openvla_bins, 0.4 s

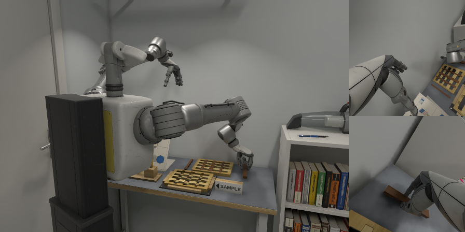R 402 295 1403, 4 98 19, 95 3 -33, 7, tips 16 34 134, 18 66 135, 7 47 72, -11 45 63. L -4 -182 1406, 0 98 20, -65 15 -74, 104, tips 9 10 133, 25 -112 135, 6 -113 135, -11 -113 131. Base. Camera 602, -1 -98 -20

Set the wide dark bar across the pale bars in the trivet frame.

96 91 99 128 182 139 0 129 128 129 128 128 128 128 129 126 128 129 126 128 128 128 128 128 128 255 128 128 128 128 128 128 128 128 128 128 128 128 128 128 128
